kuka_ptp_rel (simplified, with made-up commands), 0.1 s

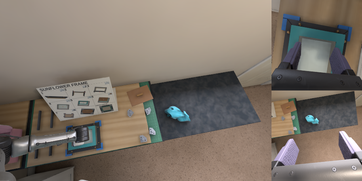R joints 62 120 -36 144 -69 65 12, 277 -402 674, 52 12 -85, 34 -94 8, 94. L joints 8 54 -76 103 22 -87 -3, 155 396 65, -19 53 -83, 94 34 0, 67. Torso joints 727. Base. Head 10 68. Camera 216 10 933, 36 6 -93, 17 -99 0

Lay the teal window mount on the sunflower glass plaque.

L: PTP_REL {A1 -0.08, A2 -0.40, A3 -0.06, A4 -0.72, A5 -0.16, A6 0.36, A7 -0.04}
L: GRIP(70.3)
